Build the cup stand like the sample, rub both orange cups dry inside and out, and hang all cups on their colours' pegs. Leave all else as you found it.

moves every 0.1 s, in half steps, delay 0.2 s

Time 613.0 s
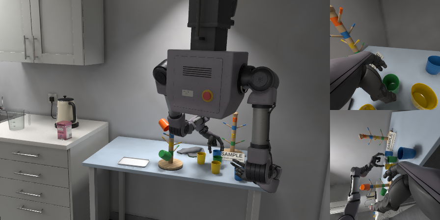C513 R592656617416460538517546587072t515503625i524590625m505590625r489540566l473537559e591623517 L582669694518593467412500452074t515498625i525409626m505409625r489460566l473462560e517614627

hold
L502502499t500499500i500501500m500502500
L504518499i500499500m500501500
L508534497t500495500i500502500m500503500r500500499l500500499
L511546495t500499500i500501500m500501500r500500501l500501500
L510548493i500499500l500501500
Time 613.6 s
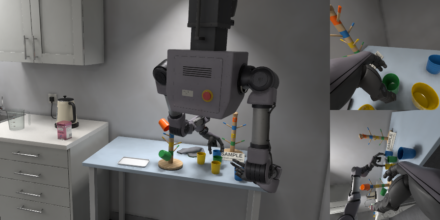C513 R592656617416460538517546587072t515503625i524590625m505590625r489540566l473537559e591623517 L583672693518593467412500452072t515497625i525409626m505410625r489460566l473462559e518613628

L506538494t500495500i500503500m500504500r500499500l500500499
L502522496t500499500i500501500m500501500r500499500l500499500
L502510499t500499500i500501500m500501500
L500504500500498500500t500502500i500501500m500499500l500500501
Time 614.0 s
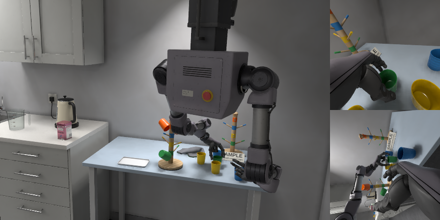C513 R592656617416460538517546587072t515503625i524590625m505590625r489540566l473537559e591623517 L584680692518593467412500453066t515493625i524411626m505413625r489460566l473463559e520612629

Li500501500m500499500r500501500
hold
hold
hold
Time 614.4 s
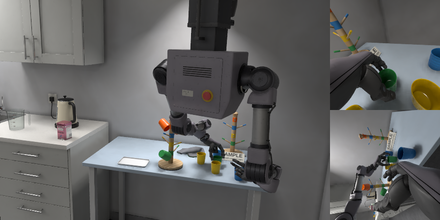C513 R592656617416460538517546587072t515503625i524590625m505590625r489540566l473537559e591623517 L584680692518593467412500452067t515494625i524412626m505412625r489460566l473462560e520612629

hold
L498500501
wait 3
Lt500498500i500503500m500504500
L502502499t500496500i500504500m500505500
L502504499m500505500
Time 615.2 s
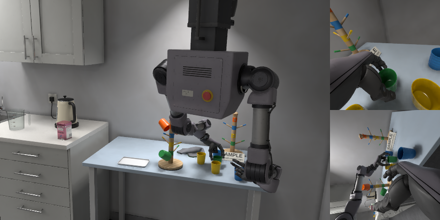C513 R592656617416460538517546587072t515503625i524590625m505590625r489540566l473537559e591623517 L584680692518593467412500452067t515494625i524412626m505412625r489460566l473462560e520612629

L502504499t500496500i500504500m500505500
L500502500t500496500i500504500m500505500
Lt500496500i500504500m500505500
Lt500496500i500505500m500505500
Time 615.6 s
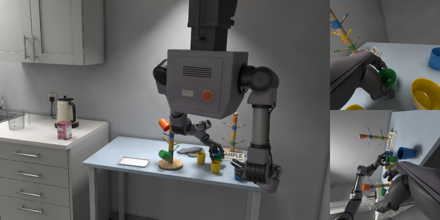C513 R592656617416460538517546587072t515503625i524590625m505590625r489540566l473537559e591623517 L584681692518593467412500452056t515490625i524417626m505419625r489460566l473462560e521612629

Lt500501500i500505500m500501500
Li500505500
Lt500496499i500501499m500502499
Lt501489499i500502499m500504499r500499498l500500498
Lt501485499i500503500m500506499r500500497
